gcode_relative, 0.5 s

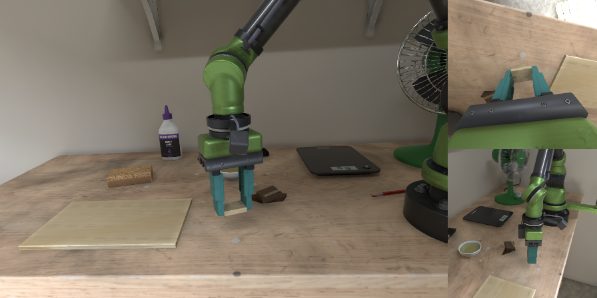R 390 15 56, 1 0 -100, 93 36 1, 39. Camera 366 444 284, 7 -95 -29, -100 -6 -6

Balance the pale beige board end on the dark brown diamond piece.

G91 G1 X-53.3 Y-95.5 Z1.4 A-0.3 B0.0 C13.1 S29.3
